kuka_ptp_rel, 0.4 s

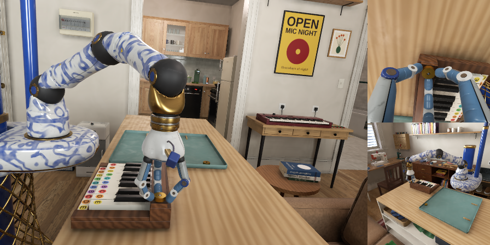R joints 32 58 -37 57 32 74 138, 462 -456 939, 0 -1 -100, -93 37 0, 26, tips 0 -22 146, 11 17 144, -19 10 146. Torso joints 528. Base. Camera 431 -933 1209, 14 97 -22, 99 -13 8

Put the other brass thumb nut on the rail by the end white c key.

PTP_REL {A1 -4.61, A2 -4.95, A3 -0.21, A4 2.58, A5 -2.17, A6 1.94, A7 -1.24}
GRIP(34.5)
SET_thumb({thumb_x 0.0, thumb_y -3.5, thumb_z 0.9})
SET_index({index_x 10.6, index_y -3.2, index_z 3.0})
SET_middle({middle_x -4.0, middle_y 2.7, middle_z 1.3})
